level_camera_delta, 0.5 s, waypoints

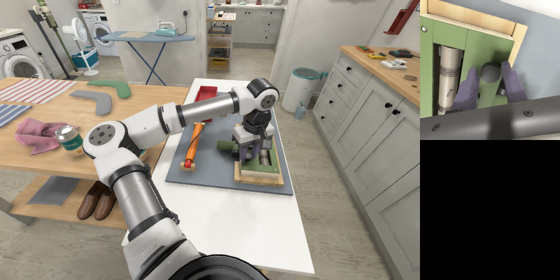R 127 436 391, 0 100 0, -94 0 -35, 32. Base. Camera 514, 0 68 73, 100 0 0

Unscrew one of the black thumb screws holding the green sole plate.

R500499500500618500468 B500500500
